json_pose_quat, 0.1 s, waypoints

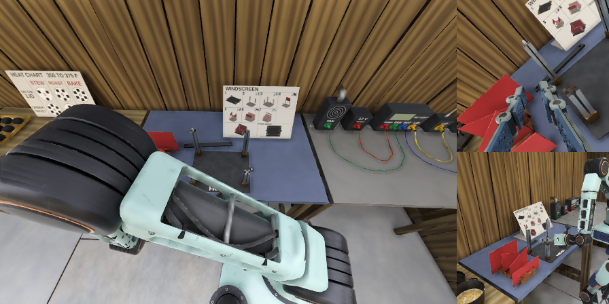R 274 423 178, 94 7 -32, -7 -92 -40, 26. Head 11 54. Camera -8 149 728, 58 11 -81, 19 -98 0
{"arm": {"position": [0.274, 0.423, 0.178], "rotation": [0.146, -0.801, 0.146, -0.563], "gripper": 0.026}, "head": [0.192, 0.944]}

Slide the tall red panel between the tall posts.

{"arm": {"position": [0.282, 0.433, 0.182], "rotation": [0.158, -0.818, 0.173, -0.526]}, "head": [0.190, 0.938]}
